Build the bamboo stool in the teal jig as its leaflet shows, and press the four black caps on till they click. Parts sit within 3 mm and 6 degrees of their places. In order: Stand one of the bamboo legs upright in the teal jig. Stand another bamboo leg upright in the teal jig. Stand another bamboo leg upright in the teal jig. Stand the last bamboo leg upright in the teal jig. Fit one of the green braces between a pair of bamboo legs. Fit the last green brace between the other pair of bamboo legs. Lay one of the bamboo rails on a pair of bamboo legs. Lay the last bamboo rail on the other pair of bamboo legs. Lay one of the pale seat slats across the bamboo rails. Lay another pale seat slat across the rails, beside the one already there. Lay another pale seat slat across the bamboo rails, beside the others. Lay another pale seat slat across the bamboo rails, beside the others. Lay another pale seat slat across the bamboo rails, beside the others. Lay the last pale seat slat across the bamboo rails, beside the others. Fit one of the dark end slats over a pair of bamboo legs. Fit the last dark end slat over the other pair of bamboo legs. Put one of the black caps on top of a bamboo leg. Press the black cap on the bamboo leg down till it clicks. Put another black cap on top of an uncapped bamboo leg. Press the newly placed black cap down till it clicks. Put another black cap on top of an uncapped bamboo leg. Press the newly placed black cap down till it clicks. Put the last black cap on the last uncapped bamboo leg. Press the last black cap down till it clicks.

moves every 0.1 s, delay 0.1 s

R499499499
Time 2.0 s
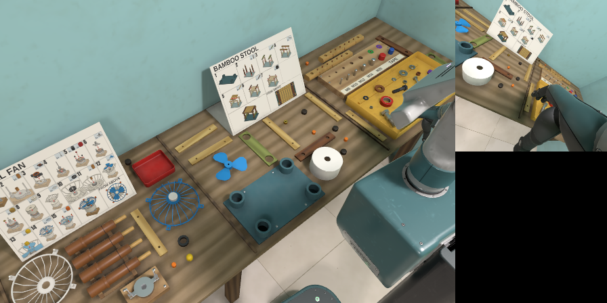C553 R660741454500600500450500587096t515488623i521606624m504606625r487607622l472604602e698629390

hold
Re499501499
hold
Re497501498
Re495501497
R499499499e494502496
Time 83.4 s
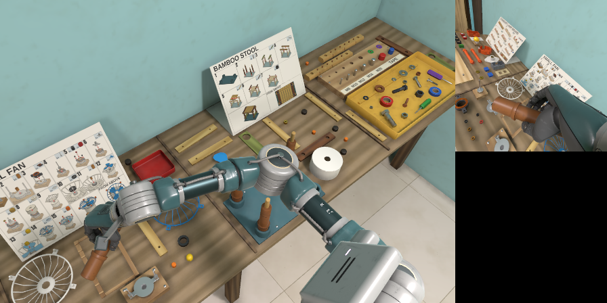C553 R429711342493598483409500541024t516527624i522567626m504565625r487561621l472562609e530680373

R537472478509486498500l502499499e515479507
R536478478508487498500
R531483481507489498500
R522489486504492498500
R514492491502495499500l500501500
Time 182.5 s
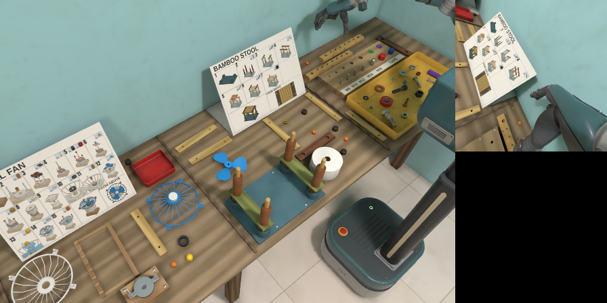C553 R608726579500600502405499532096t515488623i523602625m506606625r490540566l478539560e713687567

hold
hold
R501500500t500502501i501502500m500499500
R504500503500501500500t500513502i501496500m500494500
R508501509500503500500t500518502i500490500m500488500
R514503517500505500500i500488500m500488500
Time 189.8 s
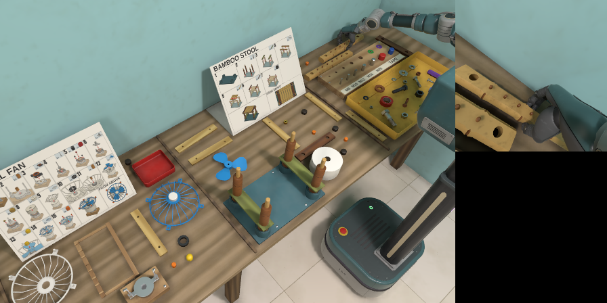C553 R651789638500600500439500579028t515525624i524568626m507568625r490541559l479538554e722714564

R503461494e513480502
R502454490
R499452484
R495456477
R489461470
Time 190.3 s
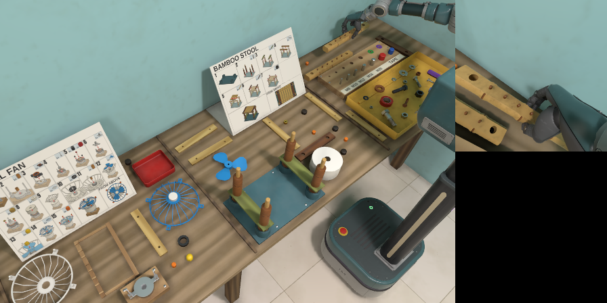C553 R651767633500600500439500579028t515525624i524568626m507568625r490541559l479538554e732702564

R484465465
R481469460e503488500
R479474457e499488501
R477480455e497490501
R476486454500500500500
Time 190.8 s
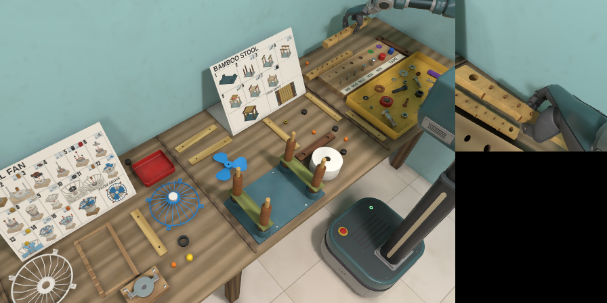C553 R643752616500600500439500580028t515525624i524568626m507568625r490541559l479538554e734697564

R476490452
R476493451
R475494451
R476495452e479497504
R478496457e479495503
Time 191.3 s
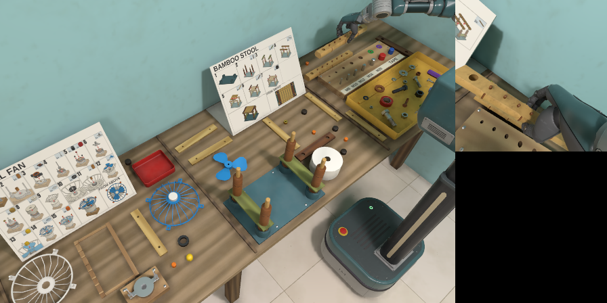C553 R630747591500600501440499580028t515525624i524568626m507568625r490541559l479538554e728695566

R482496464
R487498473
R492498483
R496499492
R499499496
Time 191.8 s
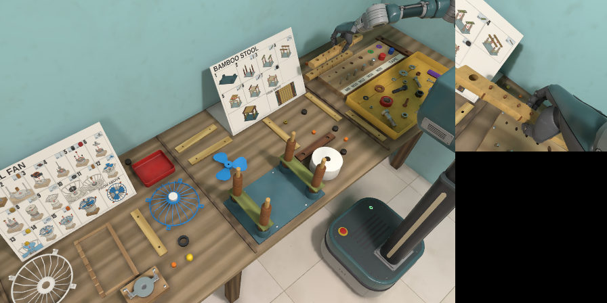C553 R621745574500600501440500580028t515525624i524568626m507568625r490541559l479538554e718694567

hold
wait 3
R499500499
hold
hold
hold
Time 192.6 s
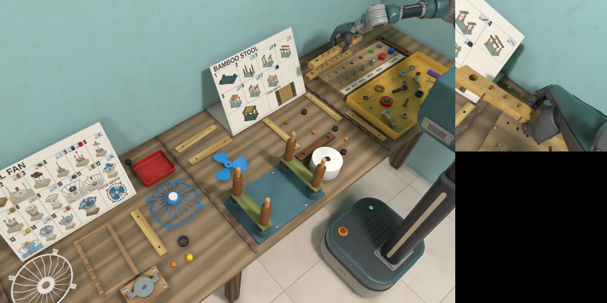C553 R621745574500600500439500580028t515525624i524568626m507568625r490541559l479538554e718694567

B499503500
B497509500
B494519500
B490529500
B487539500
B485547500
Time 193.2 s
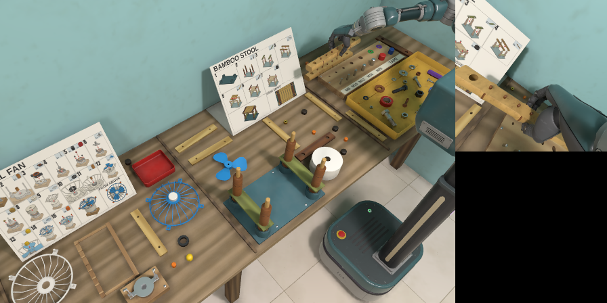C553 R617746568500600500439500580028t515525624i524568626m507568625r490541559l479538554e714694561

B483554499
B481558499
B479562499
B478564500
B479565500
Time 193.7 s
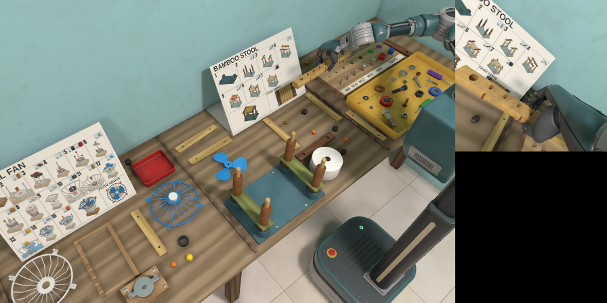C553 R600745543500600500440500580028t515525624i524568626m507568625r490541559l479538554e697694535

B480563500
B480560499
B481556499
B483551500
B486544500
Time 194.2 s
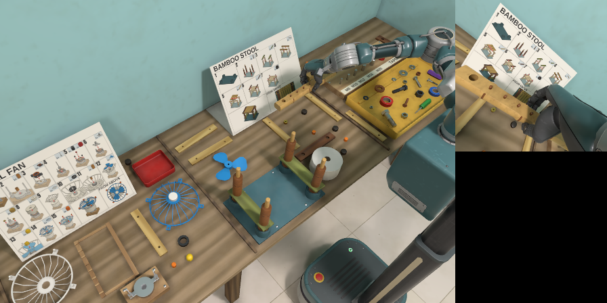C553 R580746514500600500440500580028t515525624i524568626m507568625r490541559l479538554e678694506

B489535500
B492526500
B495516500
hold
hold
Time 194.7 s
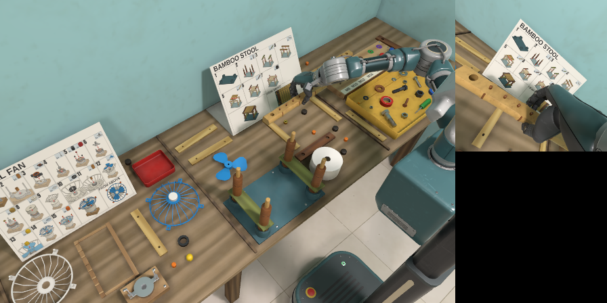C553 R569745498500600501440500580028t515525624i524568626m507568625r490541559l479538554e667694491

hold
R500499498
hold
hold
hold
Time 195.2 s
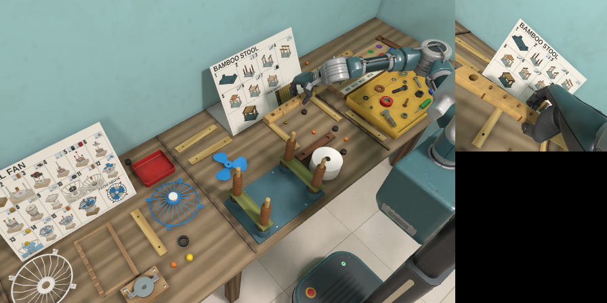C553 R570746499500600500440500580028t515525624i524568626m507568625r490541559l479538554e667694491

hold
hold
R498495494
R495490488
R490483480
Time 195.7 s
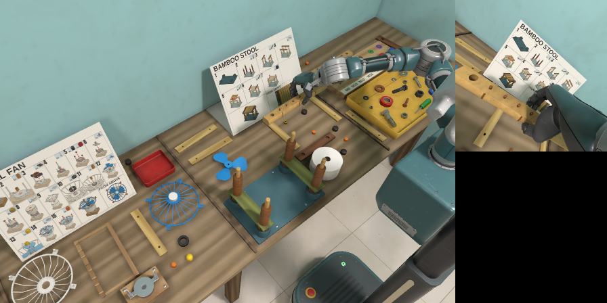C553 R569744497500600500440500580028t515525624i524568626m507568625r490541559l479538554e667694491

R486477473
R483471465
R481469460e471483498
R479472457e465480495
R478479455
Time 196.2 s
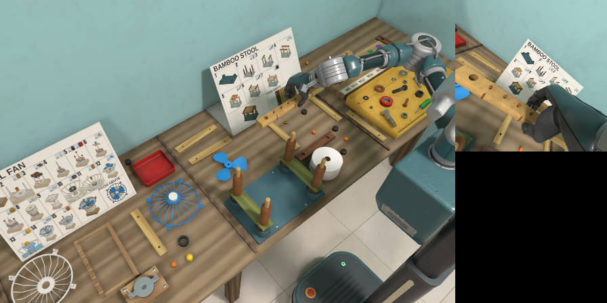C553 R559730479500600501440499580028t515525624i524568626m507568625r490541559l479538554e651686490

R476487453
R475493451
R475497450
R475499450e455495482
R476501452e456496479
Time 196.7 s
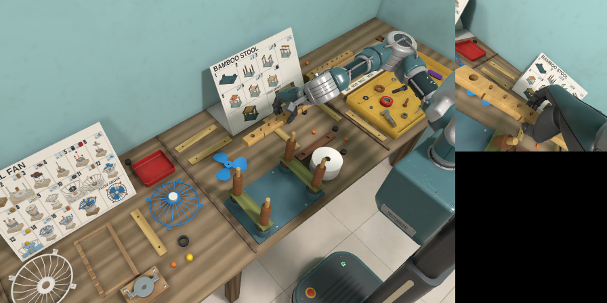C553 R546726453500600501440500580028t515525624i524568626m507568625r490541559l479538554e627682483

R478504456e461498479
R483508464
R488510475
R494510486
R498508494
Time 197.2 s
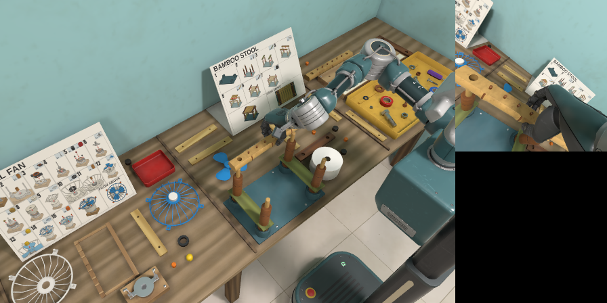C553 R538730437500600501440500580028t515525624i524568626m507568625r490541559l479538554e613682475

hold
R500501498
hold
R500500499
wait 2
R501499499
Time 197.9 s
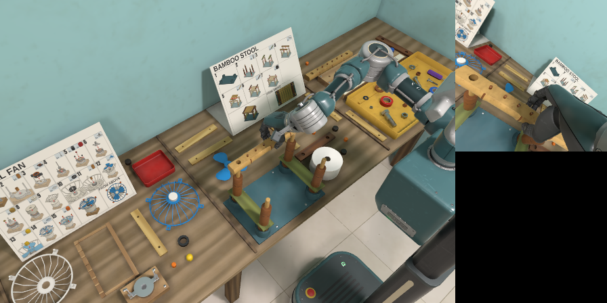C553 R537732437500600501440500580028t515525624i524568626m507568625r490541559l479538554e612684474

R502500500
hold
hold
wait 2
R499501498500501501500
R499504498
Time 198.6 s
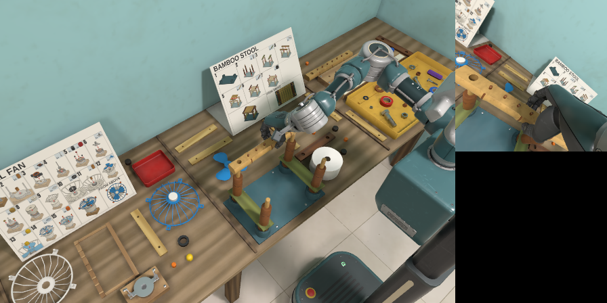C553 R538732437500600501440500580028t515525624i524568626m507568625r490541559l479538554e613684475

R500505499499501501500
R500505499
R500505499
R500505498
R500505498
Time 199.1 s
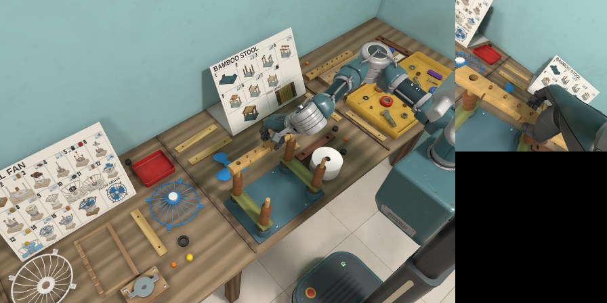C553 R538735437499600500441500581028t515525624i524568626m507568625r490541559l479538554e612686475

R500505499
R500505499
R501505499
R501505499
R500505499
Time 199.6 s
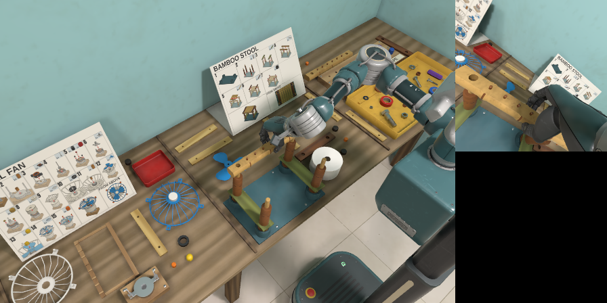C553 R538738437499600500441500581028t515525624i524568626m507568625r490541559l479538554e612688475

R500505499
R500505498
R500505498
R500505499
R500505499e500501500
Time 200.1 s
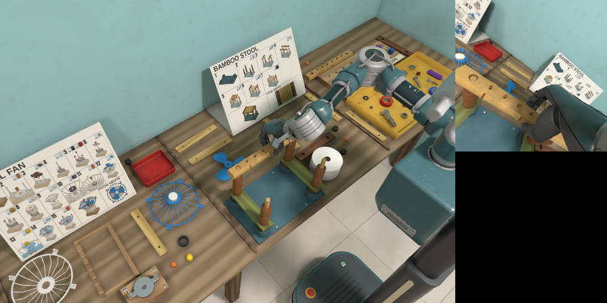C553 R538741437499600500441500581028t515525624i524568626m507568625r490541559l479538554e612690475

R500505499
R500505499
R501505499
R501505499
R500505499
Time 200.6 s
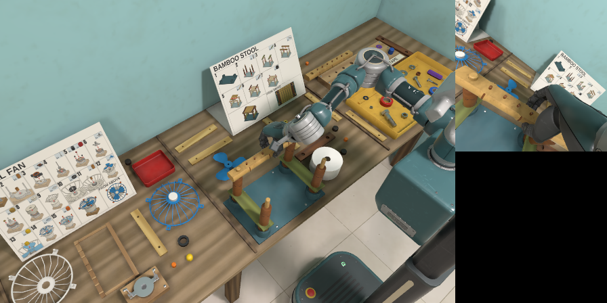C553 R538744437499600500441500581028t515525624i524568626m507568625r490541559l479538554e612691475

R500505499
R500505498
R500505498
R500499499
hold
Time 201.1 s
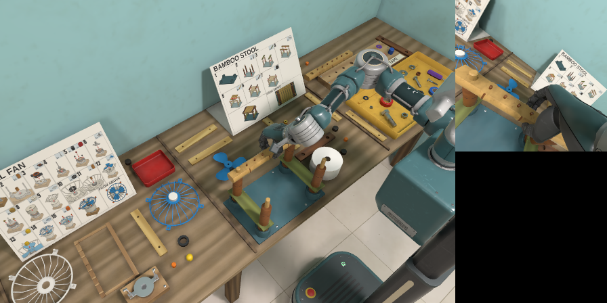C553 R538746437498600500441499581028t515525624i524568626m507568625r490541559l479538554e612692475

hold
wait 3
Rt502519495i499490498m499491497
Rt500502500i500499500m500499500
Rt500499500i500501500m500501500
Rt500499500i500502500m500502500
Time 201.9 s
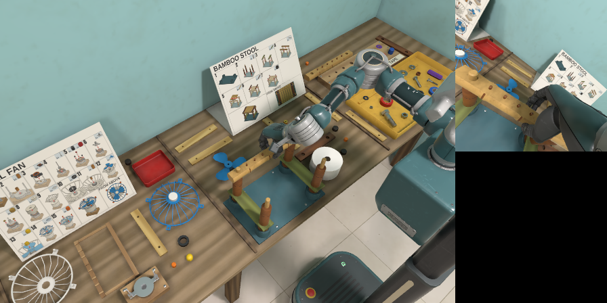C553 R538746437499600500441500581030t515523625i525568626m507569626r490541559l479538554e612692475

Rt500499500i500502500m500502500
Rt500498500i500503500m500502500
Rt500493500i500507500m500507500r500500502l500500501
Rt500494500i499506500m500506500r500499504l500500503
Rt500497500
Rr500500504
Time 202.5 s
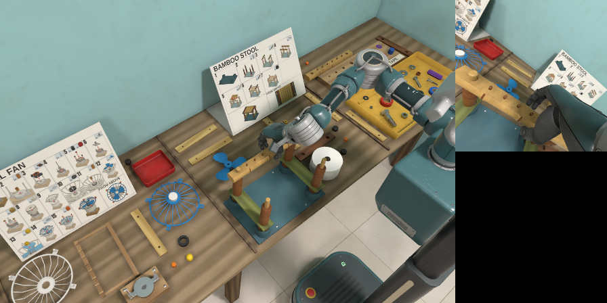C553 R537746437499600500441500581045t515516625i524576626m507576626r490540561l479538556e612692475

Rr500501503l500500501
Rr500500502l500500501
Rr500500502
Rl500501501
hold
Rl500501501
hold
Rl500500501
hold
